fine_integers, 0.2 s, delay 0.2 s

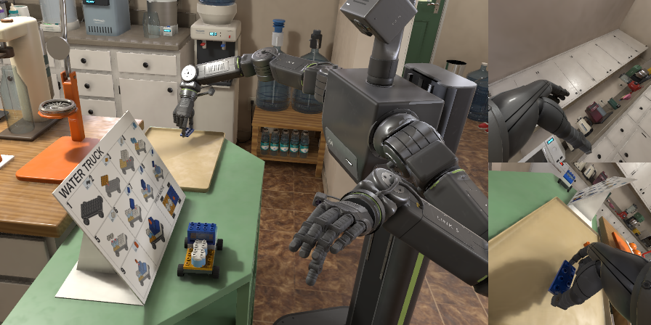R 464 -546 49, 1 1 -100, 45 89 1, 42, tips 13 0 104, 13 74 105, 5 36 61, -8 34 54, -18 33 49. L 420 517 338, 66 56 -50, -38 -32 -87, 81, tips 13 10 103, 18 -89 104, 3 -90 105, -11 -90 102, -24 -88 86. Base. Camera 596 888 690, -21 -86 -47, -98 22 4
46350,-54629,4920,7328,30515,160,4245,1272,33,10418,1298,7438,10516,536,3639,6115,-843,3380,5413,-1827,3330,4910,41983,51707,33806,-19393,8982,-5217,8060,1270,1031,10332,1772,-8903,10425,334,-8953,10525,-1053,-9009,10211,-2366,-8790,8573,0,0,0

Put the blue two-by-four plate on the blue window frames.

46359,-54494,5532,7338,30523,177,3962,1275,318,10468,1305,7278,10532,535,3650,6146,-845,3387,5425,-1811,3329,4904,41978,51715,33805,-19402,8986,-5218,8060,1261,1028,10332,1776,-8898,10428,333,-8947,10526,-1057,-9014,10208,-2366,-8785,8576,0,0,3
